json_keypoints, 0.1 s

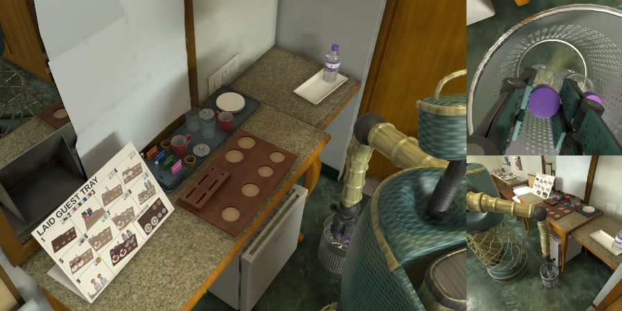R 616 -201 261, 13 0 -99, 0 -100 0, 29. Base. Camera -453 660 2178, 64 -21 -74, -31 -95 0
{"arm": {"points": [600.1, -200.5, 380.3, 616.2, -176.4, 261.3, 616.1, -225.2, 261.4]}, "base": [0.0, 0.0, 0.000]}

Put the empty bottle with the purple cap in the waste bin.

{"arm": {"points": [598.4, -200.2, 338.9, 615.3, -178.0, 220.0, 615.2, -223.1, 220.1]}}
